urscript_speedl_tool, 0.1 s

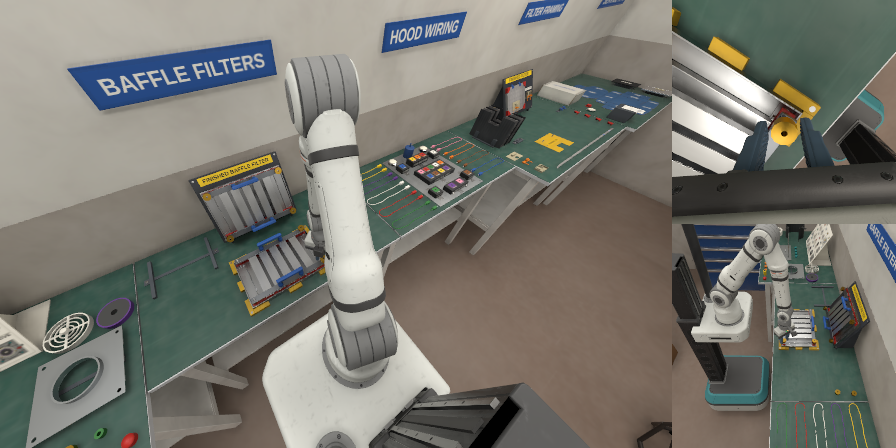R -46 717 432, 0 100 0, 95 0 -30, 33. Base. Camera 769, 0 77 64, 100 0 0

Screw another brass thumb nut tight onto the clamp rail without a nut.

speedl(in_tool([0.001, 0.001, -0.006, 0.01, 0.00, 0.24]), a=5)
rq_move(208)
set_base([0.000, 0.000, 0.00])
